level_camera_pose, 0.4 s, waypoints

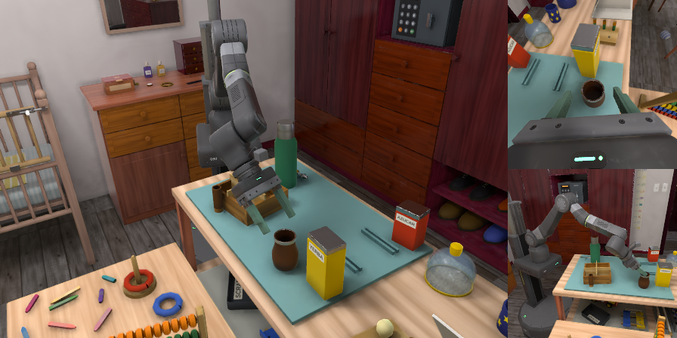R 33 554 768, 49 71 -50, -71 0 -70, 78. Camera 1468, -2 47 88, 100 4 0
R508638442549571450429500430078

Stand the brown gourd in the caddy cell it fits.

R512648438550571450429500430078
